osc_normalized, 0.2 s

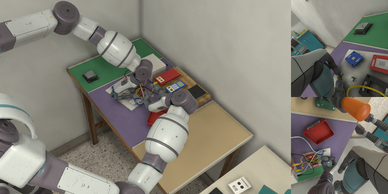R 678 -27 212, 21 97 -6, -65 10 -75, 12, tips 21 35 153, 23 81 155, 9 54 93. L 640 157 4, 2 -1 -100, 90 -44 2, 7, tips 24 -39 133, 26 -78 135, 9 -54 93. Base. Camera 87 -815 1234, 40 55 -74, 82 -58 1

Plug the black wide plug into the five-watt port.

[0.000, 0.000, 0.000, 0.000, 0.000, 0.000, 0.79, 0.000, 0.000, 0.000, 0.000, 0.000, 0.000, 0.000, 0.000, 0.000, 0.000, 0.000, 0.000, 0.000, 0.000, 0.000, 0.99, 0.000, -0.012, 0.000, 0.000, 0.014, 0.002, 0.000, 0.000, 0.000, 0.000, 0.000, 0.000]
